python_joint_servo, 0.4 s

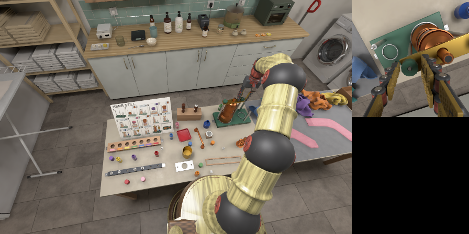R joints 25 43 22 60 0 55 -12, 707 -309 1083, 0 0 -100, 22 98 0, 38. Torso joints 417. Base. Camera 51 185 1895, 53 -2 -85, -3 -100 0
arm.servo_j([0.429, 0.755, 0.380, 1.043, -0.003, 0.960, -0.208])
arm.gripper.move(0.038)
torso.move(0.417)
base.move(0.000, 0.000, 0.000)

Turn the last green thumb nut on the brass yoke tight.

arm.servo_j([0.429, 0.755, 0.380, 1.043, -0.003, 0.960, -0.206])
arm.gripper.move(0.016)
